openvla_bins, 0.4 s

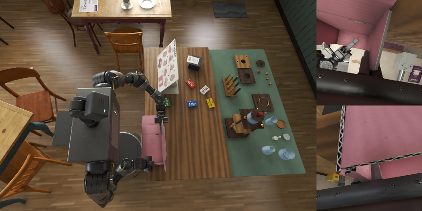R -21 459 1357, 57 28 78, -6 -92 38, 9. L 29 218 1425, 4 100 -6, 100 -4 6, 3. Base. Camera 2249, 4 -38 -92

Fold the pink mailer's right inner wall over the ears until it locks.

119 128 128 128 129 130 0 122 129 127 128 129 130 48 128 128 128
